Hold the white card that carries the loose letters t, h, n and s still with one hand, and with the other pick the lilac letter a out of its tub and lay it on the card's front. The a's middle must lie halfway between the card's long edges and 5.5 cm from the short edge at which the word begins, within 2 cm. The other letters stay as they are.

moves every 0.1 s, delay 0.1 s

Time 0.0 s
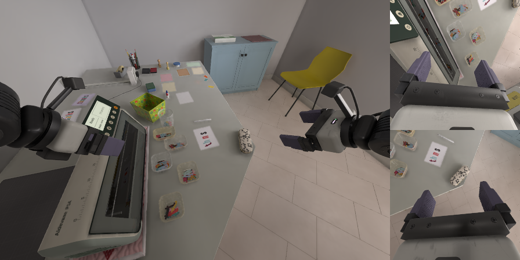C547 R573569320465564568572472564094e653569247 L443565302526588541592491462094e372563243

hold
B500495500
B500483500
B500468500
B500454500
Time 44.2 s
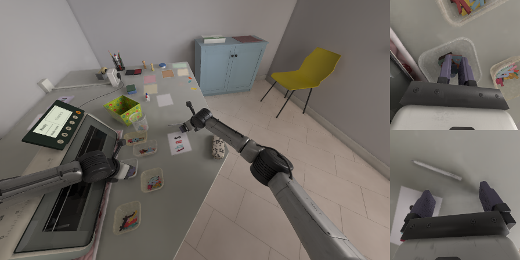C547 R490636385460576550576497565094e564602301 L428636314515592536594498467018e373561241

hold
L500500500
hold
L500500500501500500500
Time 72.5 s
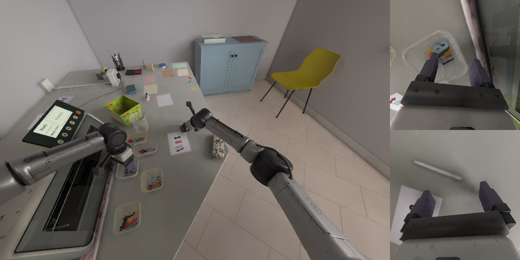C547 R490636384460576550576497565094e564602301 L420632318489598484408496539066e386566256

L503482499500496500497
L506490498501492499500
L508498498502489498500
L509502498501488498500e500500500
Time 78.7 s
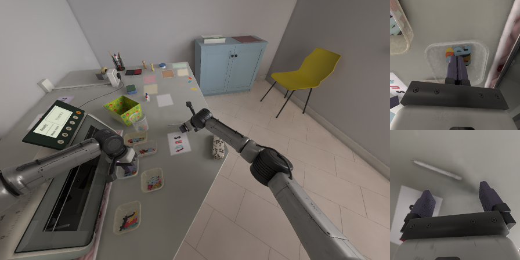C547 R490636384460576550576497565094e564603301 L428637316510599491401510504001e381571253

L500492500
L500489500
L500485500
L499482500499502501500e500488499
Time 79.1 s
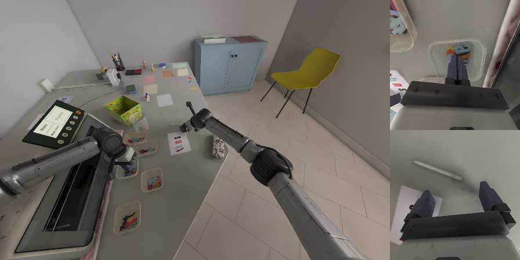C547 R490636384460576550576497565094e564603301 L428633316510599491401510504001e381570252

L499480501499507502500e503485502
L500481501499511502500
L500483500498512503500
L501486500498512503500
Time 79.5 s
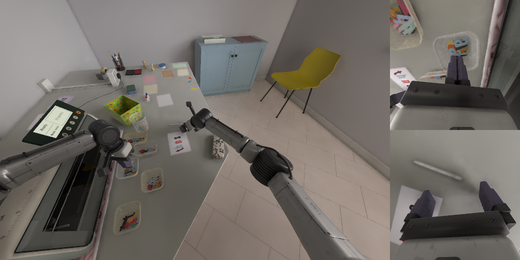C547 R490636384460576550576497565094e564603301 L428625316507599489401508513001e382565253

L501490501499509502500
L500495501500505501500
L500498500500502501500
hold
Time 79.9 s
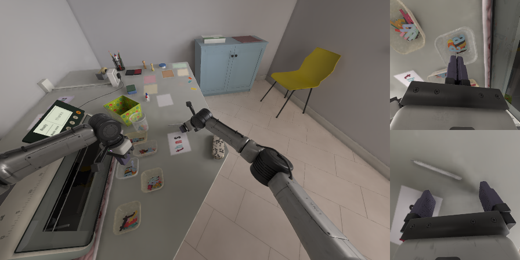C547 R490636384460576550576497565094e564603301 L428621316502599487404506526001e384563254

hold
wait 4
L500501500500499500512
L499503500499497500500
L499506500499495500500
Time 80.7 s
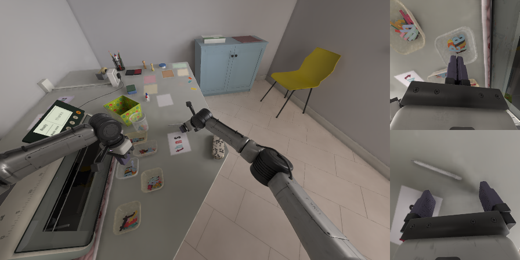C547 R490636384460576550576497565094e564602301 L428621316502599487404505526001e384562254

L500508500499493499500
L500509500500491499500
L500510500500490499500
L500510501499490500500
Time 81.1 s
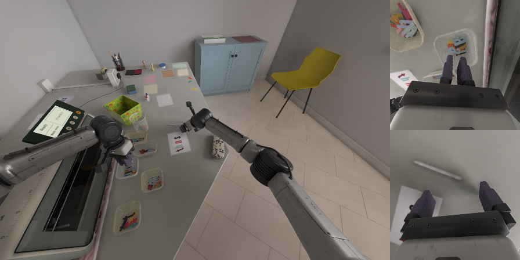C547 R490636384460576550576497565094e564602301 L428624317504599486401506514013e383565254

L500510501499491500500
L500510500499494500500
L500510499500497500500
L501509500
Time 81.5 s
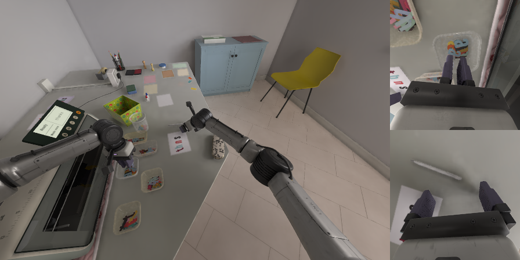C547 R490636384460576550576497565094e564603301 L428629317506599485400506503013e384567255

L501509500
L501509500
L500508500
L500506500
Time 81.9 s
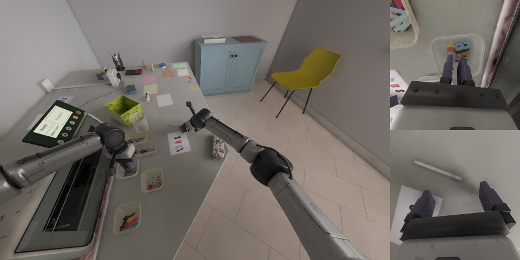C547 R490636384460576550576497565094e564602301 L428633317506599486400506503013e384569255

L500504500
L501502500
hold
hold
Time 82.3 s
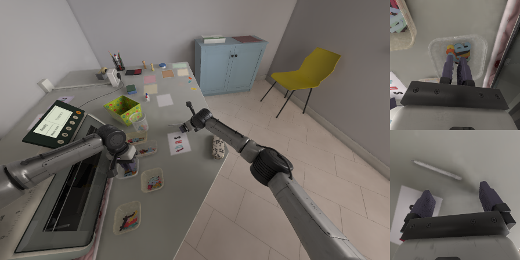C547 R490636384460576550576497565094e564602301 L428634317506599486400506503013e384570255

hold
L500500500500499499497
Le500498500
L499501500500500500500
L500500500
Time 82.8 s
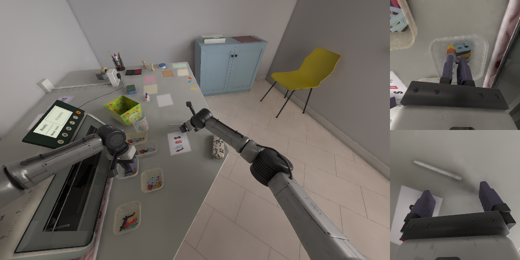C547 R490636384460576550576497565094e564602301 L428634317507599486400507502013e384570255

L500500500500500500497
hold
L500500500500500500497
hold
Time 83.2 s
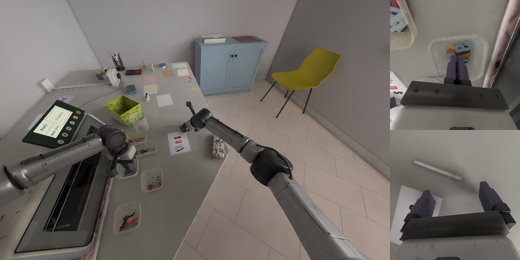C547 R490636384460576550576497565094e564602301 L428634317507599486400507502004e384570255

hold
hold
hold
hold
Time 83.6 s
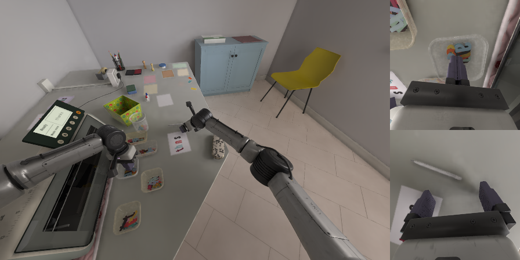C547 R490636384460576550576497565094e564602301 L428634317507599486400507502000e384570255

hold
L499500499500501500500
L498499499500502499500
L497499500500502499500
L497499500500502498500
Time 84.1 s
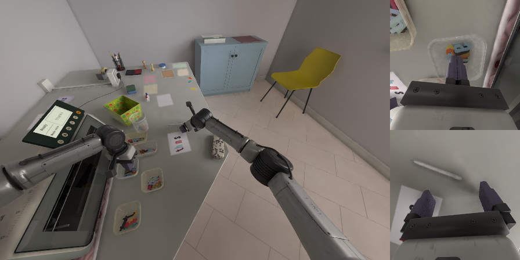C547 R490636384460576550576497565094e564602301 L428634317507599486400508504000e384570255

L496499499499503498500
L496499499499503498500
L497499500500503498500
L497499500
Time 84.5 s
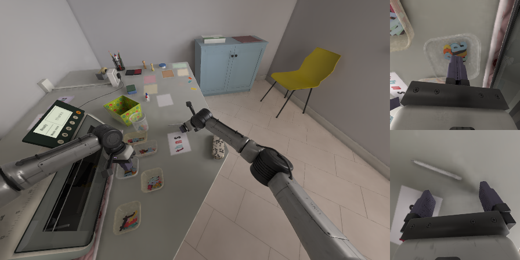C547 R490636384460576550576497565094e564602301 L426633317509598485401511508000e383570254

L498500499500501499500
L499500499500501499500
hold
hold
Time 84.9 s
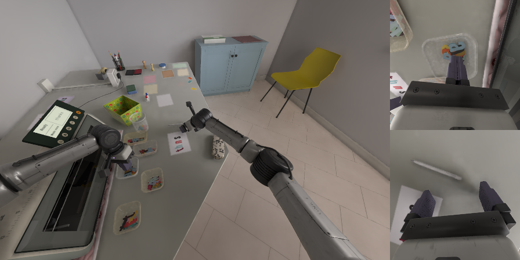C547 R490636384460576550576497565094e564602301 L425633316511598485401512510000e382570253

hold
L501499500498499501500
L501498500496498501500
L501498499493496502500
L501498499490494503500
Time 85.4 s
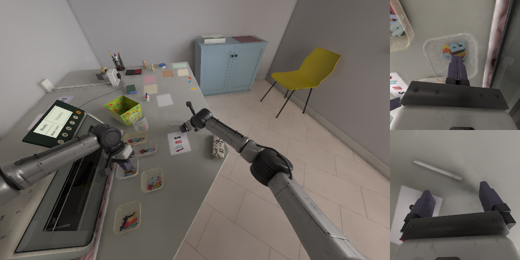C547 R490636385460576550576497565094e564602301 L426633316510598481401511507000e384570255

L502497499488493503500
L501498499488493503500
L501499499488493503500
L501499500488493503500
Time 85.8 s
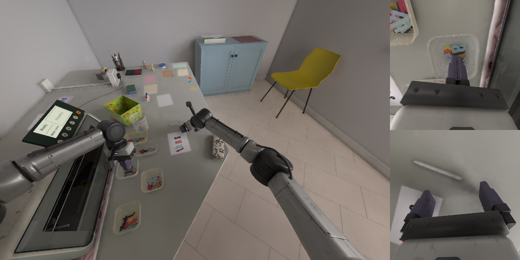C547 R490636384460576550576497565094e564602301 L426632316508593465400507495000e390571260

L502500500488493503500e516501513
L502500500489493503500
L501500501491495502500
L500501501494497501500
